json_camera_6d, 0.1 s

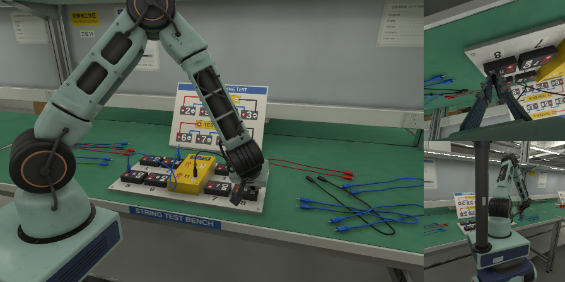R 128 137 856, 20 37 91, -96 -9 25, 12. Base. Camera 1357, -1 -93 -37
{"arm": {"position": [0.128, 0.137, 0.856], "rotation": [-0.175, 0.925, -0.337, -0.964, -0.091, 0.250], "gripper": 0.012}, "base": [0.000, 0.000, 0.000]}

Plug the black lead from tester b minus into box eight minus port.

{"arm": {"position": [0.128, 0.136, 0.854], "rotation": [-0.175, 0.924, -0.340, -0.964, -0.091, 0.251], "gripper": 0.000}, "base": [0.000, 0.000, 0.000]}
